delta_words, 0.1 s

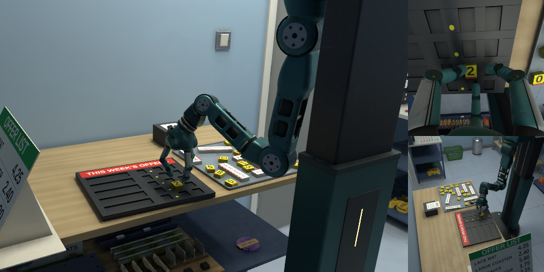R -50 535 1199, -1 100 1, 100 1 -5, 41, tips 0 -29 152, 25 15 153, -25 14 152. Base. Camera 1377, 2 32 95, 100 -5 0

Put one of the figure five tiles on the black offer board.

R right 18 up 9 away 31 cw 3 tipright 1 open 1t500499501i500500500m500500500 B500500500
